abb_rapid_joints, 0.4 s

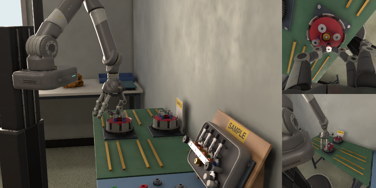R joints -76 40 -41 139 64 30 92, 334 206 121, 1 0 -100, -60 -80 0, 15, tips 0 -21 175, 30 104 173, 0 17 177, -30 96 176. Torso joints 930. Base. Camera 1012 -1365 594, -31 93 -22, 95 32 -1
MoveAbsJ [-76.4,39.7,-41.2,138.9,63.7,30.2,92.1], vmax, fine, tool0;
g_MoveTo 15.1;
Set_thumb [0.0,-21.0,175.1];
Set_index [30.3,104.1,172.8];
Set_middle [0.0,17.4,177.2];
Set_ring [-30.3,95.6,176.3];
Set_torso [930.0];
Set_base [0.0,0.0,0.0];

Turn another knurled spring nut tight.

MoveAbsJ [-77.2,39.1,-42.4,139.1,61.9,30.9,93.7], vmax, fine, tool0;
g_MoveTo 18.5;
Set_thumb [0.0,-22.1,175.5];
Set_index [30.3,101.2,175.0];
Set_middle [0.0,18.3,177.6];
Set_ring [-30.3,95.2,176.5];
